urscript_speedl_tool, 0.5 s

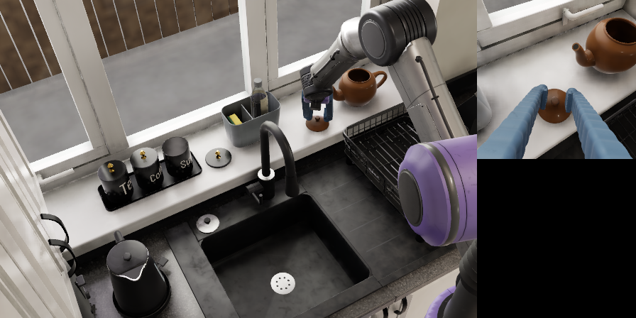R 190 1303 1409, 10 82 56, 98 1 -19, 38. Camera 1364, -5 73 68, 100 7 0

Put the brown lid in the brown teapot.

speedl(in_tool([-0.004, 0.000, 0.017, 0.00, 0.00, 0.00]), a=5)
rq_move(204)
